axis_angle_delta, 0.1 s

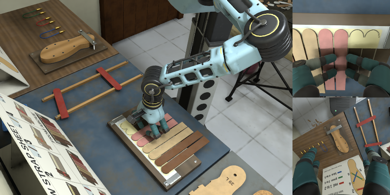R 489 -27 1149, 0 0 -100, 0 100 0, 112, tips 19 -66 131, 19 66 131, -19 66 131, -19 -66 131. L 283 433 834, 0 0 -100, 44 -90 0, 18, tips 19 17 109, 19 -17 109, -19 -17 109, -19 17 109. Base. Camera 475 974 1590, -21 -66 -72, -97 24 6

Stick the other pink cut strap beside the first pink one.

right position: 0.0 0.0 0.0
left position: 0.2 0.2 0.1; gripper: 2.1; thumb: 0.0 0.1 0.0; index: 0.0 -0.1 0.1; middle: 0.0 -0.2 0.0; ring: 0.0 0.1 0.0
base: 0.0 0.0 0.0
